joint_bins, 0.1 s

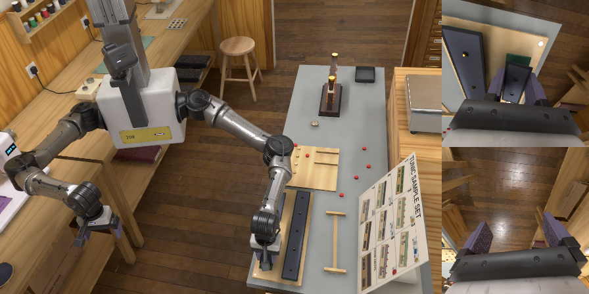R joints 98 21 -87 83 97 -97 62, 576 -71 237, 0 0 -100, 0 -100 0, 94. L joints 65 54 -66 77 76 -90 3, 582 442 46, 0 0 -100, -28 -96 0, 39. Torso joints 236. Base. Camera 1348 426 1243, -74 -8 -66, 1 99 -12

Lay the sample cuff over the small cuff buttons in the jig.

128 128 128 128 128 128 128 255 128 128 128 128 128 128 128 91 128 128 128 128
